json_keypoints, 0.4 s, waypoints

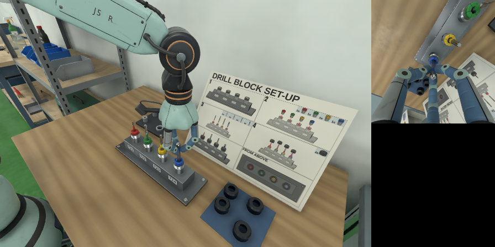R 357 -282 148, -1 0 -100, 100 8 -1, 7, tips 0 -12 146, 11 6 146, -9 5 146. Base. Camera 107 -513 481, 62 51 -59, 65 -76 1
{"arm": {"points": [357.6, -282.4, 268.4, 343.3, -283.1, 148.5, 370.3, -280.8, 148.3], "thumb": [0.0, -12.1, 145.8], "index": [10.6, 5.7, 145.7], "middle": [-9.1, 5.3, 145.8]}, "base": [0.0, 0.0, 0.000]}

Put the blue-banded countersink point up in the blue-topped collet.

{"arm": {"points": [357.5, -282.4, 258.0, 346.7, -282.8, 138.1, 366.7, -281.1, 137.9], "thumb": [0.0, -5.5, 142.6], "index": [1.8, 0.6, 140.6], "middle": [-0.3, 1.1, 140.8]}, "base": [0.1, 0.0, 0.000]}
